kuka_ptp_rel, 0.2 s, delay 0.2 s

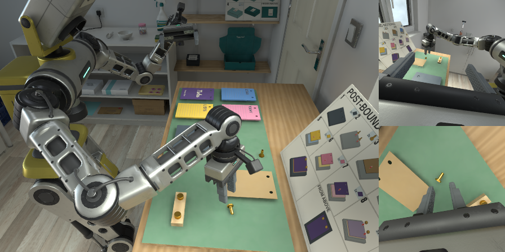R joints 65 50 -50 89 -114 106 67, 506 -336 75, 10 -7 -99, -63 -78 0, 32. L joints 40 31 3 107 -61 88 -38, 403 150 300, 0 -100 -7, -100 1 -8, 110. Torso joints 406. Base. Camera 394 -793 615, 3 81 -58, 100 -5 -2

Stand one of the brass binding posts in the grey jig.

R: PTP_REL {A1 -0.14, A2 -0.92, A3 2.13, A4 -8.35, A5 6.22, A6 -0.14, A7 8.53}
L: PTP_REL {A1 -0.11, A2 0.00, A3 0.04, A4 0.03, A5 0.01, A6 0.01, A7 -0.07}
